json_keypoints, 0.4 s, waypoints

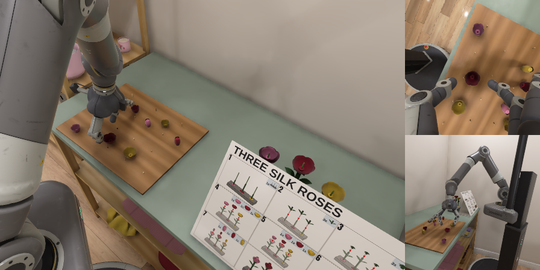R 274 432 85, -15 15 -98, 65 76 2, 69, tips 0 -47 176, 30 124 157, 0 45 178, -30 125 157. Camera 268 -271 764, 31 60 -74, 91 -42 3
{"arm": {"points": [292.0, 414.7, 202.0, 245.5, 398.8, 83.8, 303.1, 466.1, 85.4], "thumb": [0.0, -47.0, 175.9], "index": [30.3, 124.4, 157.3], "middle": [0.0, 44.8, 178.0], "ring": [-30.3, 124.8, 156.9]}}

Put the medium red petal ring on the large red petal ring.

{"arm": {"points": [293.6, 415.4, 182.8, 250.0, 402.8, 64.9, 301.6, 463.3, 66.1], "thumb": [0.0, -42.0, 175.9], "index": [30.3, 124.4, 157.4], "middle": [0.0, 39.8, 178.0], "ring": [-30.3, 124.7, 156.9]}}
